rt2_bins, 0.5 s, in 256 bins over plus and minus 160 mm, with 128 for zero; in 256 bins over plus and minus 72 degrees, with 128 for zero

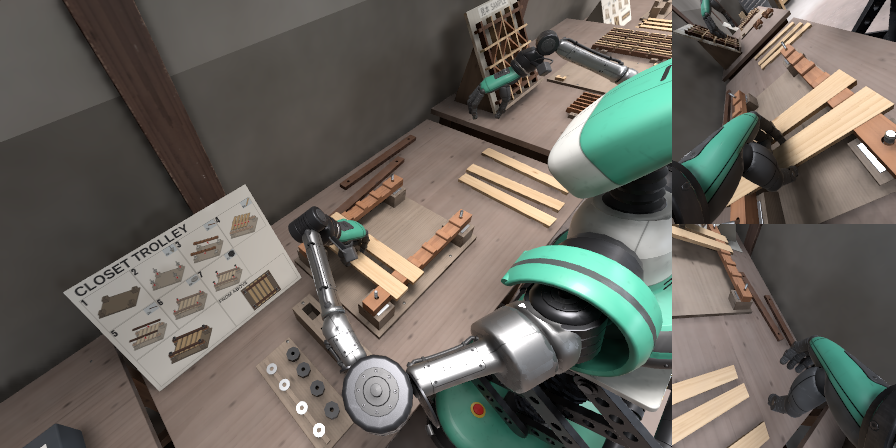R 507 -354 214, 0 1 -100, 82 58 0, 50, tips 15 15 124, 21 79 125, 4 79 125, -13 80 121, -27 81 110. L 500 249 94, 1 0 -100, 2 100 0, 22, tips 15 -21 124, 15 -72 125, 6 -45 62, -10 -43 56, -22 -42 51. Base. Camera 127 580 758, 54 -41 -73, -69 -72 -10

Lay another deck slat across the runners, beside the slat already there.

0 128 128 128 128 128 128 68 128 106 126 124 149 127 130 99 91 130 96 86 133 93 93 128 128 128 128 128 128 236 128 128 128 128 128 128 128 128 128 128 128 128 128 128 128 128 128 128
